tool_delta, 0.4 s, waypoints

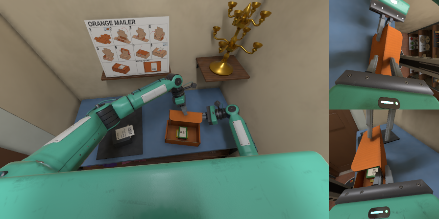R 203 686 404, -88 46 10, 10 -2 99, 8. L 126 623 412, 38 86 -34, -13 -32 -94, 36. Base. Head -5 56. Camera 1702, 0 83 56, 100 0 0

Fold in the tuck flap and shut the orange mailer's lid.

R500501500499499501492 L493498515490500495493 B500500500 E500500
